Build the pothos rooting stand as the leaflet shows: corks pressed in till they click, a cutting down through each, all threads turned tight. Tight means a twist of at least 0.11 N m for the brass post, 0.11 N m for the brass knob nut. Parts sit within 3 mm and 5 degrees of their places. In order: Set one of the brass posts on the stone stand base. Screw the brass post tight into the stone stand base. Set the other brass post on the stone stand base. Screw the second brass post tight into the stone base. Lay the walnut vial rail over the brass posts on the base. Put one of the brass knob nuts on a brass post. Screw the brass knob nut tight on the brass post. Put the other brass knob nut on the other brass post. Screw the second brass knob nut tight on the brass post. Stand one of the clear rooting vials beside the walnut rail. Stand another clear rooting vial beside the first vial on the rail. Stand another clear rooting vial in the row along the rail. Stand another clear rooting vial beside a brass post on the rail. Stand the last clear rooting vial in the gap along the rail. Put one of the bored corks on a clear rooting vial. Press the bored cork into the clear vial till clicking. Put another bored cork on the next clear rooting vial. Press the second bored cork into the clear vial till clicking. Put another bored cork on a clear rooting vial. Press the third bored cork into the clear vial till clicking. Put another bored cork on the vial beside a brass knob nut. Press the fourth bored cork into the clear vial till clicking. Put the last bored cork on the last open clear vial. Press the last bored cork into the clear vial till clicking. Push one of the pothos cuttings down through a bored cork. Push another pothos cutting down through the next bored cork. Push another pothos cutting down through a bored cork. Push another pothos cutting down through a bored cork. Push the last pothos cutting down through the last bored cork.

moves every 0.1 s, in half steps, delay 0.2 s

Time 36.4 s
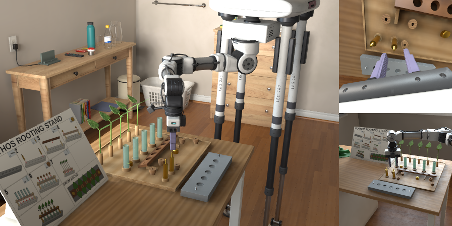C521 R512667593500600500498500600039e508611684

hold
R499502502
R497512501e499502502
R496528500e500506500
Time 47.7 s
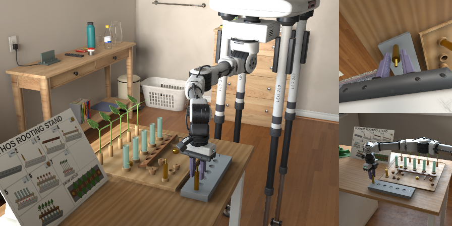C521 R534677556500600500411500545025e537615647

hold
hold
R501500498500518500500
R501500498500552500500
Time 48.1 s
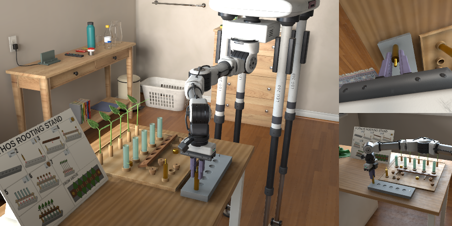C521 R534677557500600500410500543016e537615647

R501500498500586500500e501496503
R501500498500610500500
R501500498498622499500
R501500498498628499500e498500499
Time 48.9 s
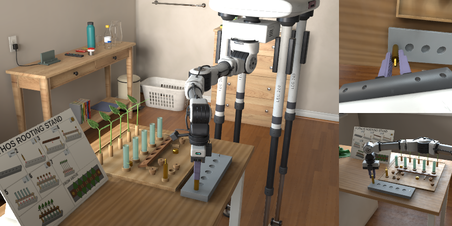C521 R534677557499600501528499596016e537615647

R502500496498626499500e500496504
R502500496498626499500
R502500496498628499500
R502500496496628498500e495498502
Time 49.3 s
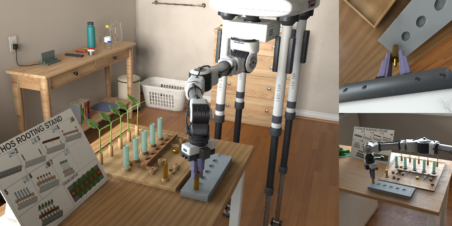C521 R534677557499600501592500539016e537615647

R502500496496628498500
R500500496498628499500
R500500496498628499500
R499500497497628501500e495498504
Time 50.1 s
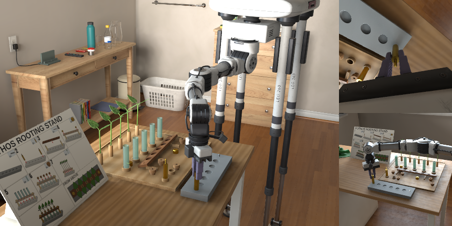C521 R534677557500600501519501402016e537616647

R499500497498626499500e498498499
R501500498497626501500
R501500498498620499500
R501500498498606499500e497500501
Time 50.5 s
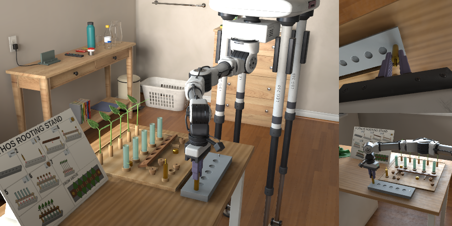C521 R534677557500600501436500423016e537616647

R501500498500574500500
R501500498498536499500
hold
hold
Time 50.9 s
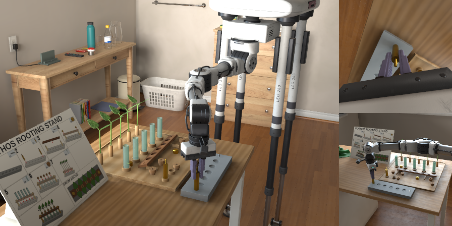C521 R534677557500600501405500467016e537616647

hold
R501500498500500500510
R501500498500500500509
hold
hold
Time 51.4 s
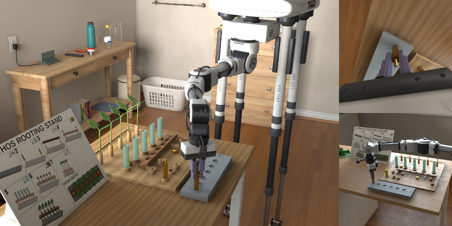C521 R534677557500600501405500468016e537616647

hold
hold
R499500502500482500500
R499500502500448500500
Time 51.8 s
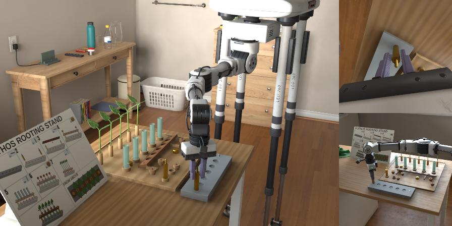C521 R534677556500600501405500468025e537616647

R500500500500414500500
R500502500499390502500e496498503
R500502500499378502500
R497500501500374500500
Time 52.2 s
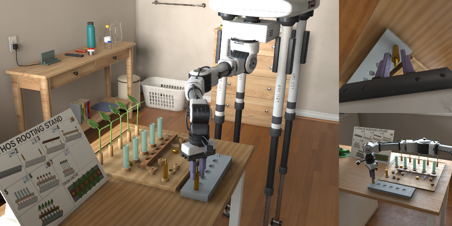C521 R534677556500600500427500432025e537616647

R498500499500374500500e500496500
R500500500500374500500
R500500500499374502500
R500500500502374501500e504498497
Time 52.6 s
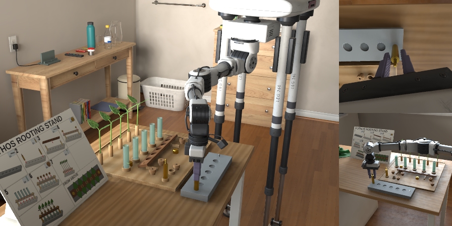C521 R534678556500600500506500400025e537616647

R500500500502374501500
R500498500499374502500
R500496500500374500500e501494503
R500500500500374500500
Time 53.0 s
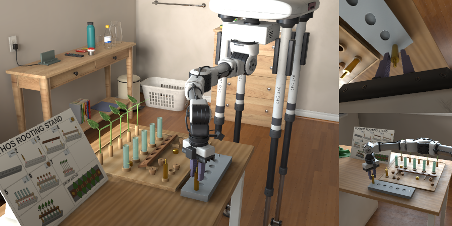C521 R534678556500600501581500441025e537616647

R501502498500374500500
R500506500499374502500e497500501
R500500500499374502500
R500496500499372502500
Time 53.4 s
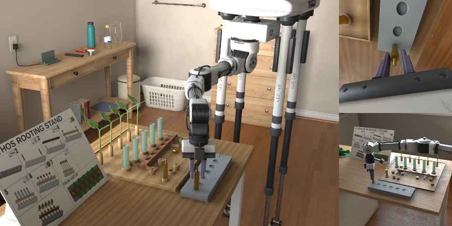C521 R534678556500600500597500525025e537616647

R500498500501372503500
R500500500501374503500e502494496
R500502500500374500500
R498500499500374500500
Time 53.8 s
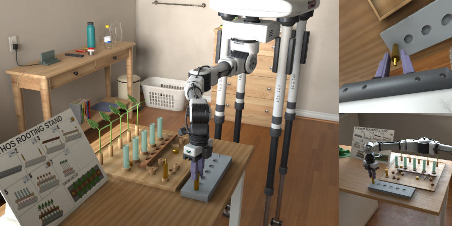C521 R534677556500600500541500591025e537615647

R499500502500374500500
R500500500499374502500e497496501
R500500500499382502500
R500500500499396502500
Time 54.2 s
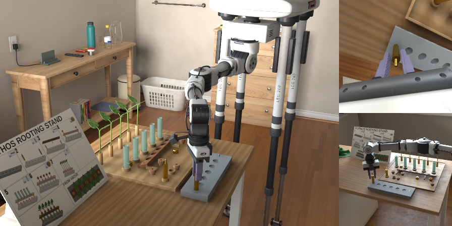C521 R534677557500600500455500590025e537615647

R502500501500426500475
R500500500500462500500
hold
hold
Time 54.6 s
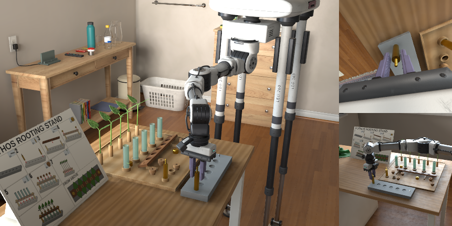C521 R534678557500600500410500544021e537616647

R501500498
hold
R501500498500518500500
R501500498500552500500e501494503
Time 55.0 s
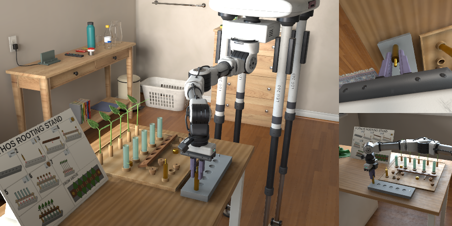C521 R534678557500600500410500544016e537616647

R501500498500586500500
R501500498500610500500
R501500498498622499500e498498499
R501500498499626497500
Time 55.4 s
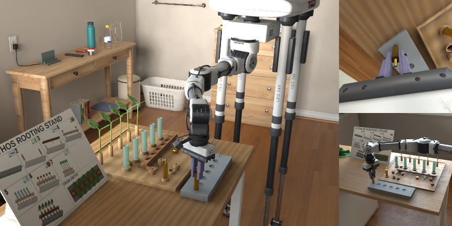C521 R534678557499600500444499583016e537615647

R501500498499628497500
R501500498498628499500e498502504
R501500498498628499500
R502500496498628499500e501498503
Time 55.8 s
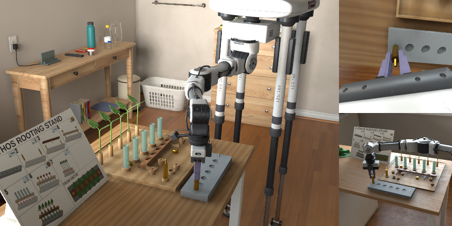C521 R534678557499600501528499596016e537615647

R502500496498628499500
R502500496496626498500
R502500496496626498500e494502506
R502500496496626498500
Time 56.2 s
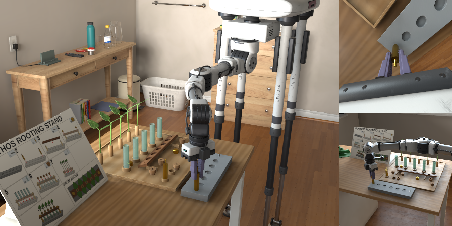C521 R534678557499600501592500539016e537616647

R502500496498628499500e498496504
R502500496498628499500
R499500497498626499500
R499500497498626499500e497500505
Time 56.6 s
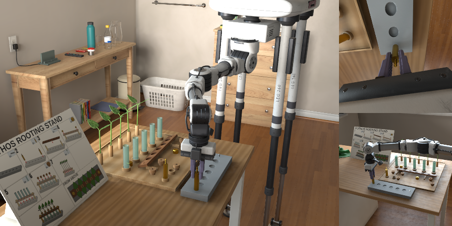C521 R534678557500600501588501453016e537615647

R499500497497628501500
R501500498497628501500
R501500498498626499500e495500504
R499500497498626499500
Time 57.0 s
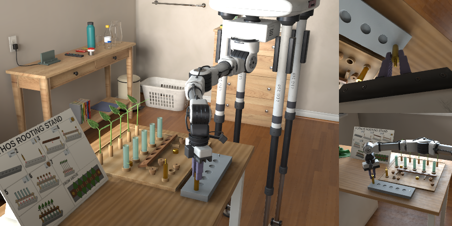C521 R534678557500600501519501402016e537616647

R499500497498626499500
R499500497498626499500e498498499
R501500498498618499500
R501500498498606499500
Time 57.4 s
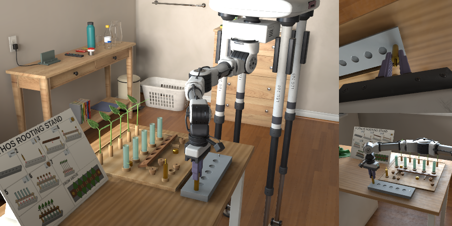C521 R534678557500600501437501423016e537616647

R501500498498576499500
R501500498498538499500
hold
hold
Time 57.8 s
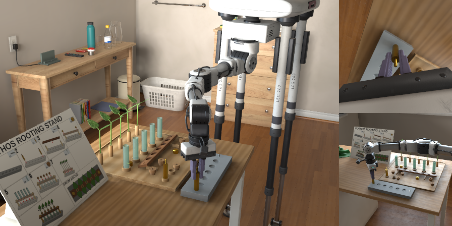C521 R534678557500600501406500467016e537616647

R501500498498500499510
R501500498498500499509
hold
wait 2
R497500501500498500500
